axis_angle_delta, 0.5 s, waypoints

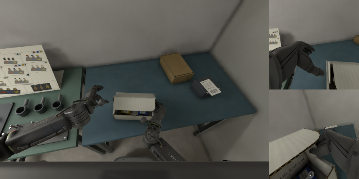R 427 -111 112, 88 24 -41, 36 -91 23, 0, tips 13 32 105, 18 46 107, 3 44 104, -10 42 102, -23 41 92. L 436 154 189, 39 -44 -81, -88 -45 -18, 71, tips 13 2 105, 18 -81 105, 3 -81 105, -10 -81 102, -23 -79 90. Base. Head 0 56. Camera 122 1 704, 56 0 -83, 0 -100 0

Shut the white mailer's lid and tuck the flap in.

right position: 0.1 0.0 -0.3; rotation: -0.30 0.71 0.64 0.6; thumb: -0.3 1.3 -0.5; index: -0.1 -1.1 -0.4; middle: 0.0 -0.1 -0.1; ring: 0.0 -0.1 0.0; little: 0.0 0.0 0.0
left position: 0.7 -2.9 2.0; rotation: 0.22 0.20 -0.95 22.3; gripper: 7.0; thumb: 0.0 -0.1 0.0; index: 0.0 0.0 0.0; middle: 0.0 0.0 0.0; ring: 0.0 0.0 0.0; little: 0.0 -0.2 0.0
head: 0.6 0.0
